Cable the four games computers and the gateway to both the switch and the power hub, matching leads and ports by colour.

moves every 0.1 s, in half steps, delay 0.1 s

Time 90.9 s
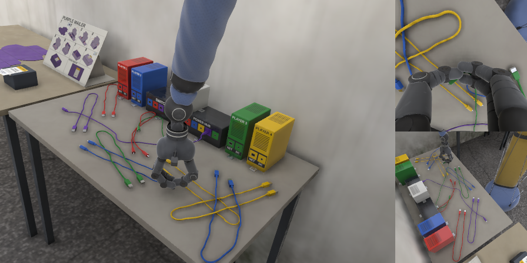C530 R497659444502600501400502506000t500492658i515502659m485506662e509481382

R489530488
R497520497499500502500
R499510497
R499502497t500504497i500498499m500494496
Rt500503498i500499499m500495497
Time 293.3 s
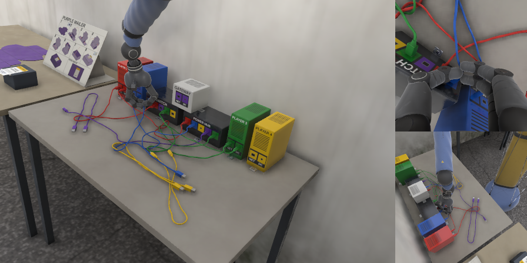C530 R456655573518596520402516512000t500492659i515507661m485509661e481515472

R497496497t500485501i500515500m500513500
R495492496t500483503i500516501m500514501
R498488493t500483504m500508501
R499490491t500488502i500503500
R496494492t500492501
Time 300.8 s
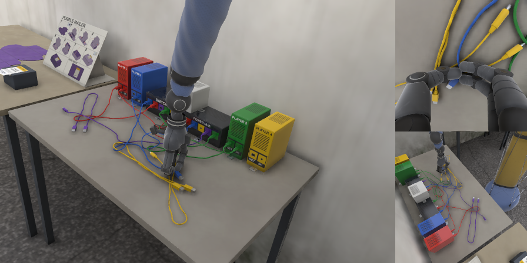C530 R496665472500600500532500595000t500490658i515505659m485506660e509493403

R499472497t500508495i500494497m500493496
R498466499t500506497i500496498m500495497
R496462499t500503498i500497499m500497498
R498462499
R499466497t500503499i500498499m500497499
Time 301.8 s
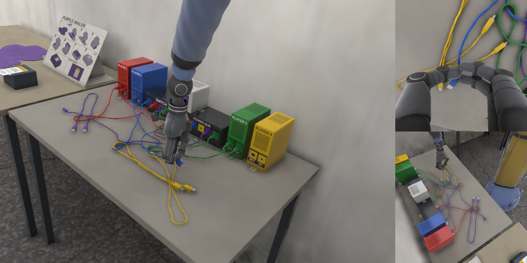C530 R496653472500600500532500595000t500489659i515506660m485507660e509488396

R492488506500496500500m500496498
R484478516500490500500t500505497i500496498
R471462533501480498500
R460450548499470497500t500506496m500495497
R446442565499462497500i500495497
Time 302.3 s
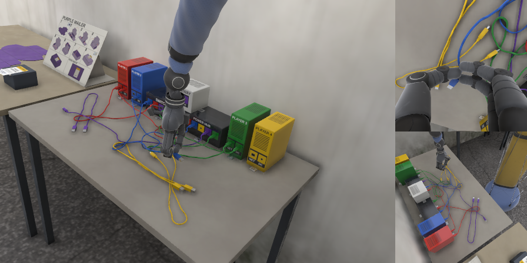C530 R493648477501600501522499598000t500489659i515506660m485507660e509488397

R439444573499460497500t500507496m500494497
R434454584499458497500
R433470586499456496500t500507495i500494496m500493496e493530575
R428486590499456497500t500508495e486532592
R425492594499456497500i500493496e481530601
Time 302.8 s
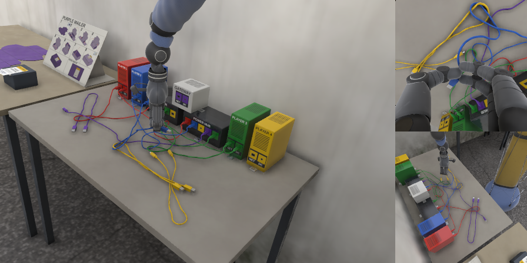C530 R477637497504600501484500599000t500490659i515505660m485506660e508493409

R425498594499456496500t500509494m500492495e476534604
R425498592499456496500
R423496591497458497500t500510494i500492496
R425496594497458497500t500509494i500493496
R424496596499456496500t500506496i500495497m500494497
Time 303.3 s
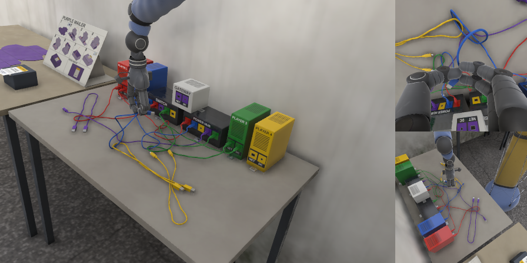C530 R458637522506600500448503585000t500490659i515505660m485506660e502501435

R425498594499456496500t500504498i500497499m500496498
R427498592497456495500t500503498i500498499m500497498
R425498592497456497500e441516603
R425502592497458497500
R428510590499458496500
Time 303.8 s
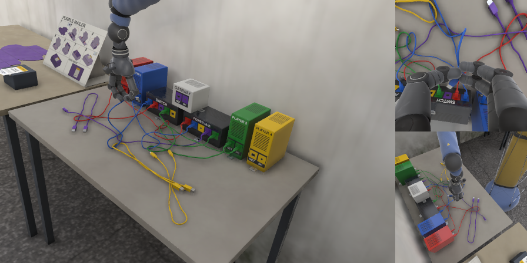C530 R440637547508600500419507558000t500489659i515505660m485506660e489507462

R429526585497456495500
R434538582497458495500
R445546575499462497500
R461550565499468497500e432526564
R483544549501478498500
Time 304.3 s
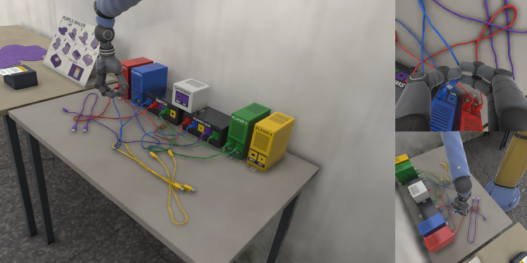C530 R424646569511599500404511525000t500490659i515505660m485507660e470514486

R495534536501488498500
R505522518t500505497i500497498m500496498
R503512509
Ri500496498m500495498
R503498499
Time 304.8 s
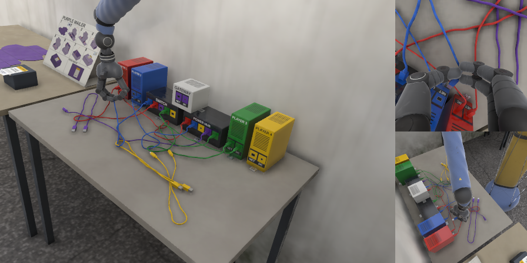C530 R423654577512599501402512518000t500490659i515505660m485507660e461517493

Rt500506496i500495497m500494497
Rt500504497i500497498m500496497
Rt500503498i500498499m500497498
hold
Rt500504498
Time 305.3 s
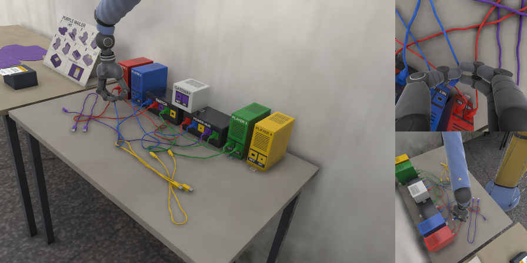C530 R423654577512599501402512518000t500489659i515505660m485506660e461518493

hold
Rt500505497i500497498m500496498
hold
R498496499t500506496i500496497m500495497
R505496506502498501500
R512496514t500507496i500495497m500494497
R525498527502496501500
R530498537502494501500m500494496
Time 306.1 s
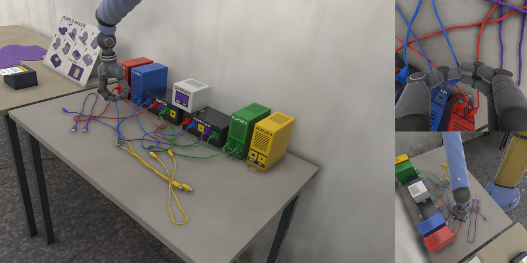C530 R425654578512599502402511517000t500490659i515505660m485506660e461518493

R529498534504494501500t500505497i500497498m500496497
R523498528t500503498i500498499m500497498
R515498517504500501500
R508498513503500503500
R506498508505500504500t500505497i500497498m500496498
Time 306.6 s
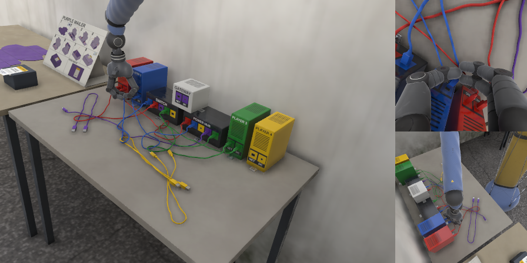C530 R432655587511599504401510514000t500489659i515505660m485506660e460518494

R505498506506500502500
R503498503509500499500
R505498504511500497500t500503498i500498499m500497498
R506498502509500497500
R504498501507500498500
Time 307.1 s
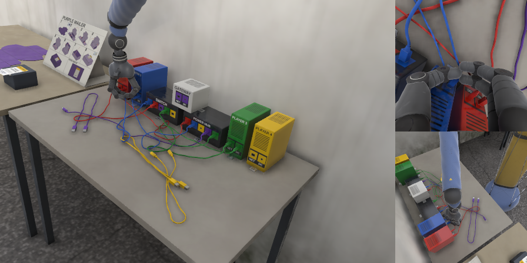C530 R433655589510599510401509514000t500490659i515506660m485507661e462518492

R502498501504500499500
hold
hold
R502498501503500497500
R503498503507500492500
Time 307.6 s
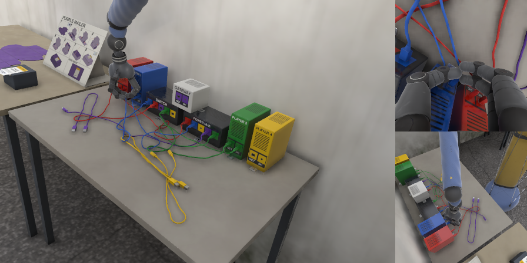C530 R433655589511599513401509514000t500490659i515506660m485507660e464518490

R506498506510500488500
R508496507510500488500
R512496510t500503498i500497498m500495498
R515496513503502497500
R516496516
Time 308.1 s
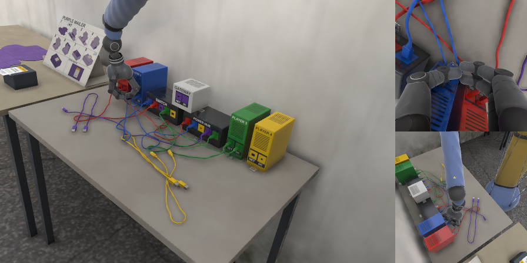C530 R434655590518597519402516515000t500491658i515506660m485508661e464518490

R515496517t500504498i500496498m500493497e488498513
R517496518
R517496520t500504497i500494497m500491496
hold
hold
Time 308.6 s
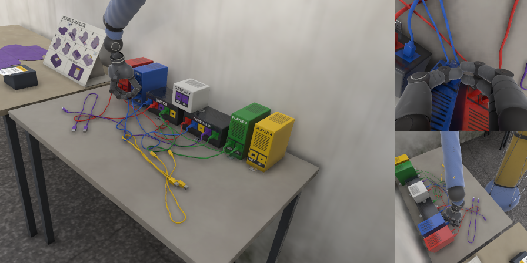C530 R435655591519596519402516515000t500492658i515507660m485511661e463518491

Rt500505497i500493497m500489495
hold
Rt500506496i500492497m500488495
hold
R513496519
R507496511t500502498i500497498m500493496
R499496502t500492501i500507500m500503498
R498496499t500486501i500514501m500510499
R496494499t500485502i500516501m500512500
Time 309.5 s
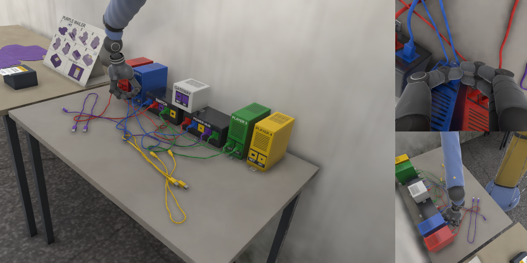C530 R435655591519596520402516515000t500491657i515507659m485510660e464518490

R497492497t500485503i500513501
R495490494t500489502i500505500
R496490492t500492502i500501500m500502500
R496492492t500496501i500499500
hold
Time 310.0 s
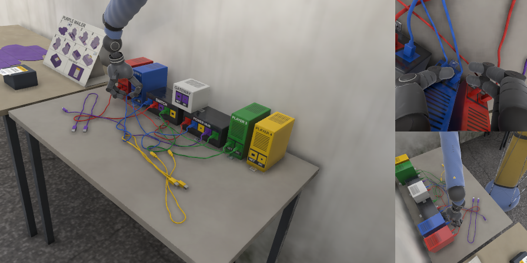C530 R435654590519596519403516516027t500473659i515523660m485522660e464517490

Rt500501500i500499500m500499500
Rt500502500
Rt500503500
Rt500503499
Rt500503499
hold
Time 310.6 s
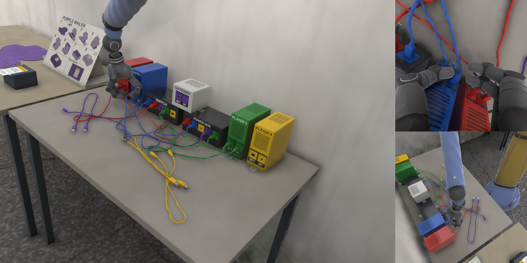C530 R434654590519596519403516516024t500475659i515522660m485521660e464517490

R497494497t500502500
R497490497
R495486494
R488474486497500501500
R483464474494500505500
R482454457493506508500
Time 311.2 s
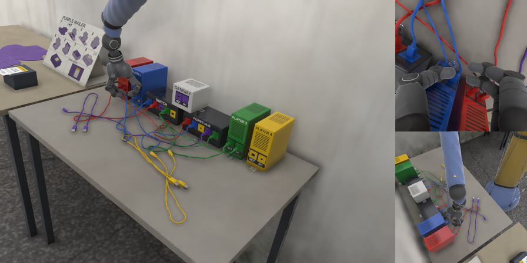C530 R433652589519596519402516515022t500477659i515522660m485521660e465516489

R486454439492512512500
R502460421492524512500
R523472407494534513500e554486441
R543484396496542511500e563486425
R554490393499546510500
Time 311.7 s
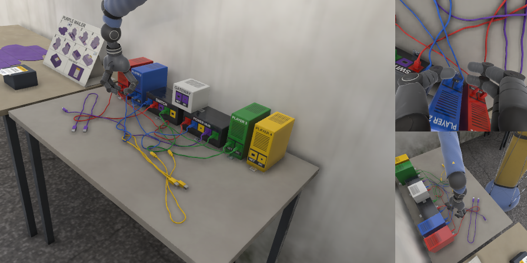C530 R433642572512599512405508530022t500477659i515522660m485521660e476511479

R557494390500548508500
R559496391500550508500
R559496393500550506500
R559496393500548506500
R559496393500548506500e545478409
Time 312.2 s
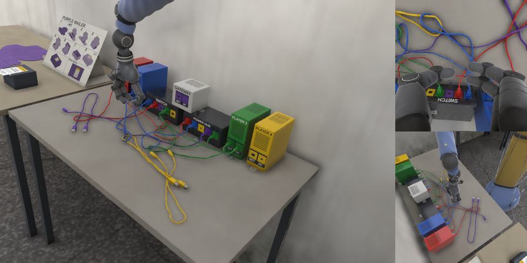C530 R448641545508599508426501567022t500477659i515522660m485521660e492508455

R559498393500550506500e544470407
R556498394500548506500
R557496392498548508500
R559496393498548506500
R559496393498548506500
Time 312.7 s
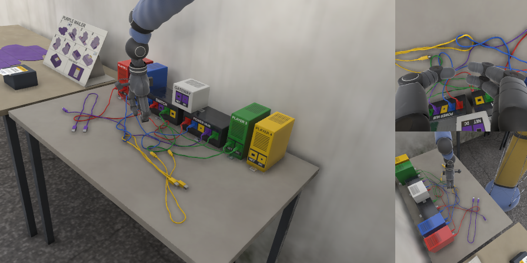C530 R463641517506600506461497592022t500477659i515522660m485521660e503501429

R559498393498548506500
R559496393498550506500
R556498394499550504500
R559500393499548504500
R558504395499548504500
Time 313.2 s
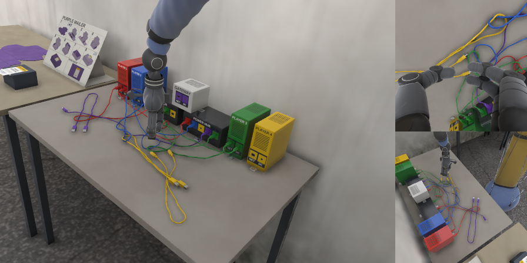C530 R478642490503600503505497600022t500477659i515522660m485521660e509492405

R556508396497548503500
R550514407497544503500
R542514419499538504500e500478454
R529512442499526502500e499490468
R518506464500516500500
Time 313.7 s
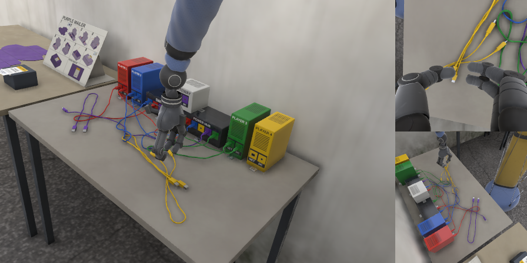C530 R492645464500600500544500590022t500477659i515522660m485521660e509482388

R507502483498508499500
hold
R499496497500500500500
hold
hold
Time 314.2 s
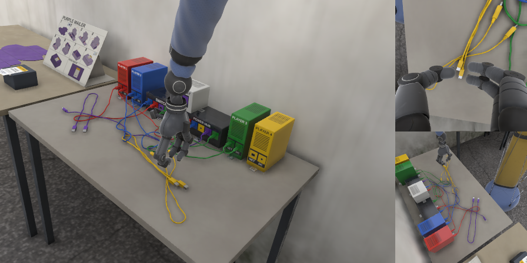C530 R495646460500600500551500586022t500477659i515522660m485521660e509481385

hold
R504504495500498500500
R511514491500496500500
R524530484500492500500
R531542480500488500500
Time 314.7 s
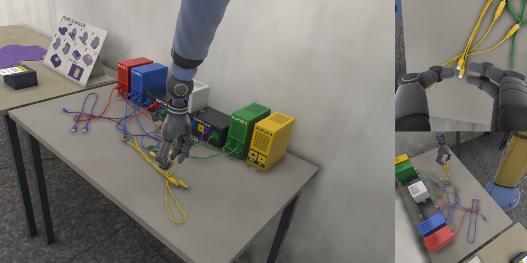C530 R497649459500600500549500587022t500477659i515522660m485521660e509481385

R534548477500486500500
R530548478502488501500
R522546484503492499500
R512542489
R502534494500498500500
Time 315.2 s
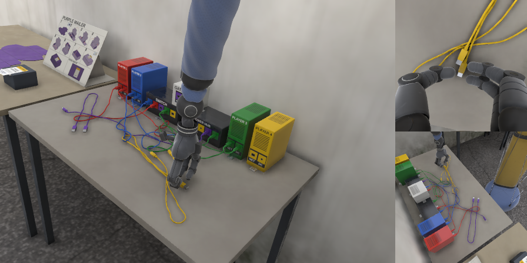C530 R505662454500600500540500591022t500477659i515522660m485521660e509485390

R501524498
R498514499
R499508497
hold
Rm500501501
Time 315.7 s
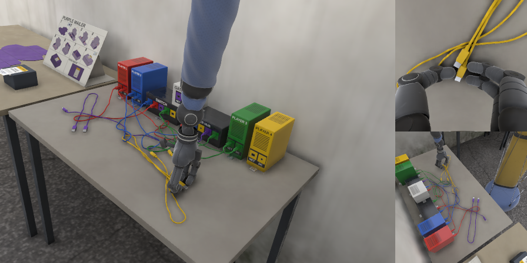C530 R505667454500600500540500592022t500477658i515521660m485521660e509488394

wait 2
R499502497t500504501i500496501m500496501
R499500497
Rt500504500i500496500
Rt500499500i500501500m500495500
Ri500501500m500495500
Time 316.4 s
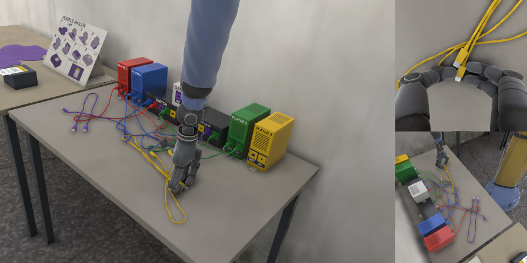C530 R505666454500600500540500592016t500480659i515519660m485518660e509488394

Rm500495500
Rm500496501
Rm500496501
Rm500496501
Rm500496501
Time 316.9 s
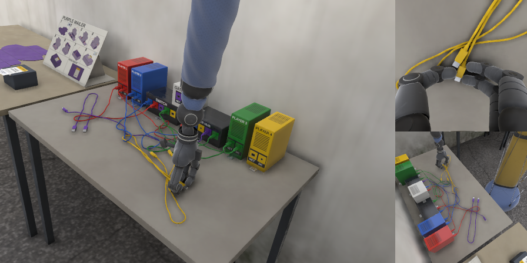C530 R505667454500600500540500592014t500479658i515519659m485511660e509488394

Rt500504498i500498499m500499499
Rt500509497i500494498m500497498
R500500494t500512494i500492496m500494496
R505498491t500510495
R513496485t500510495i500493497m500491496
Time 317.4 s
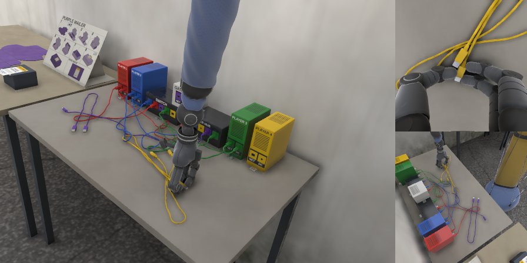C530 R505667454500600500540500592011t500481658i515518659m485511659e509488394

R519492481
R526486485
R530482493
R534482504
R536486513
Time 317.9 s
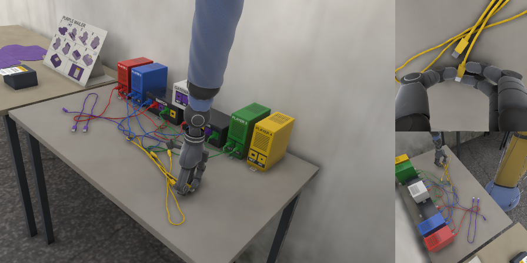C530 R511665451499600500540500592010t500481658i515517659m485511660e509485392

R531498516
R522508511
R511512504501500498500
R504508499
R501502498
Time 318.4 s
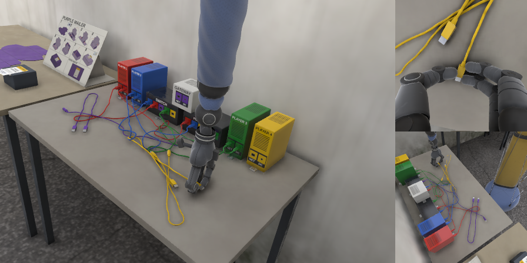C530 R518666454499600500540500592010t500482658i515517659m485511660e509487394

hold
hold
hold
hold
hold
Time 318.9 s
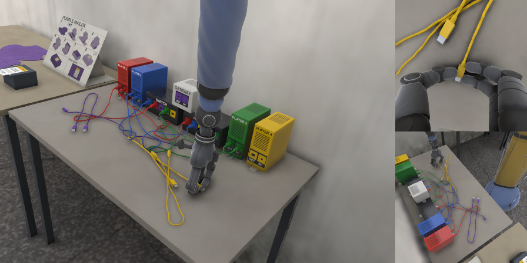C530 R518666454500600500540500592010t500482658i515517659m485511660e509487394

Rt500505497i500497499m500495497
Rt500501500i500499500m500499500
Rt500498500i500501500m500502500
Rt500497500i500503500m500503500
Rt500496500i500504500m500504500
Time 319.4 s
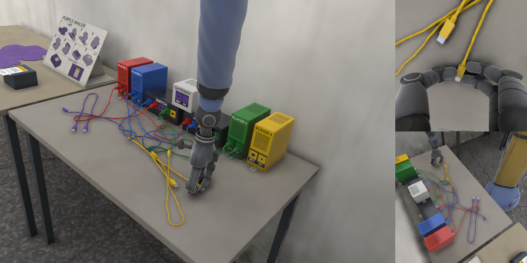C530 R518666454500600500540500592012t500480659i515518659m485511660e509487394

Rt500496500m500504500
Rt500498500m500505500
Ri500499500m500507500
Ri500499500
Rt500501500
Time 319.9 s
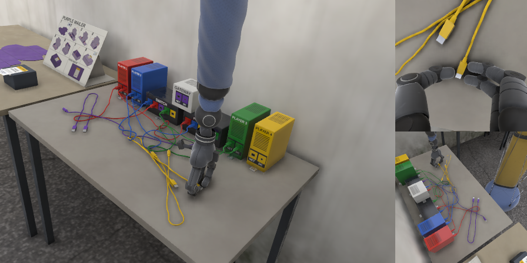C530 R518666454500600500540500592021t500476658i515522659m485518660e509487394

hold
Ri500501501
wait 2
R499494497
R498488499
R498478499
R498466499
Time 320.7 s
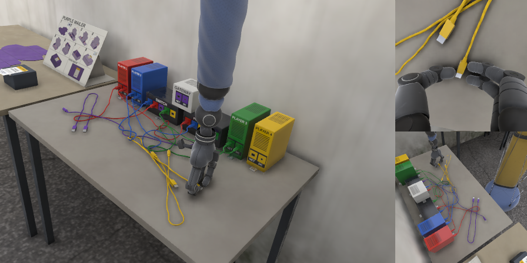C530 R518665454500600500540500592022t500477658i515522660m485522660e509487394

R499452497
R496438501e500482466
R494434505500498500500e499484462
R495440509
R495454511499498502500
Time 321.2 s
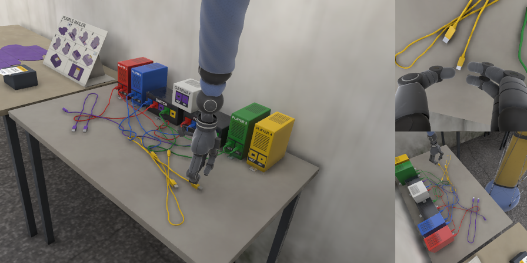C530 R518653455500600500540500592022t500477658i515522660m485522660e509481385

R495470509499498502500
R496484505
R497492503
hold
hold
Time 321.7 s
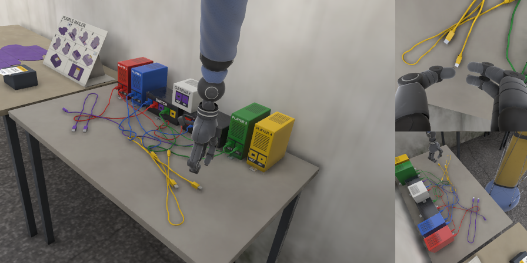C530 R518646457499600500538500592022t500477658i515522660m485522660e509479382

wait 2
R494506500
R487516502
R477530505501498498500
R471542506
R468550507
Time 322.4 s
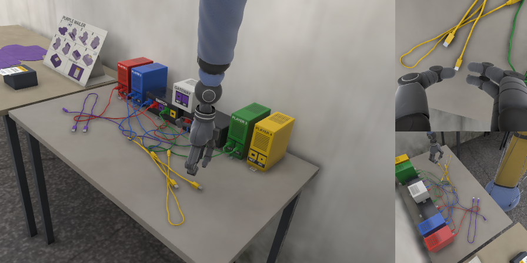C530 R515650458500600500538500593022t500477658i515522660m485522660e509481385

R474550504
R482544503
R491538501
R497530497
R497522497
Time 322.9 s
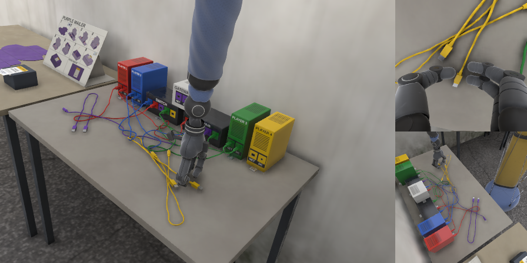C530 R510663459500600500538500593022t500477658i515522660m485522660e509487394

R499512497
R498506499
hold
hold
hold
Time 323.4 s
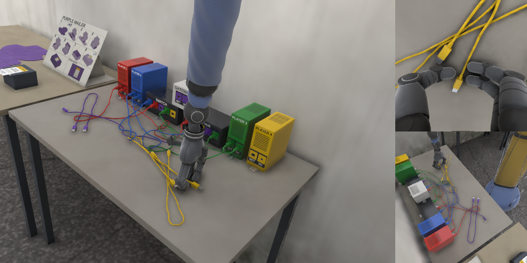C530 R510666459500600500538499593022t500477658i515521660m485521659e509489397

Rt500504501i500496501m500496501
R498500499
Rt500504501i500496501m500496501
R497500497t500504500i500495500m500495500
Ri500495500m500495500
Rt500503500i500495500m500495500
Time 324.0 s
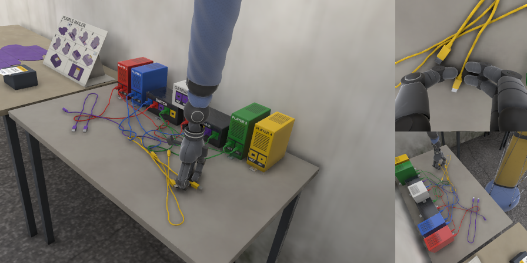C530 R510666460500600500538499593013t500482659i515517660m485517660e509489397

Rt500503500i500495500m500495500
Rt500503500i500496500m500496500
Rt500504500i500495500m500496500
Rt500499500m500501500
Ri500495500m500501500
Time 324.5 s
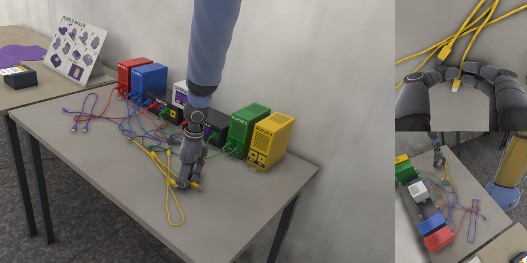C530 R510666459500600500538500593003t500486658i515511660m485511660e509489397

Ri500495500
R499496497i500495500
R499490497i500495500
R499484497t500503499i500499499m500498499
R497476497t500509496i500495496m500493497
